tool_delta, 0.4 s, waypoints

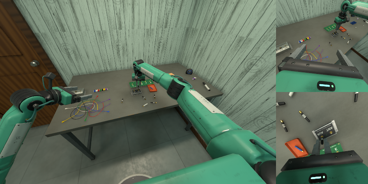R 5 519 684, 0 100 0, -100 0 2, 14. L -319 347 397, 37 49 79, 88 8 -47, 110. Camera 591, 0 66 76, 100 0 0

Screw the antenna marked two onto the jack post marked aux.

R500500500500500501493 L500500500500500500500
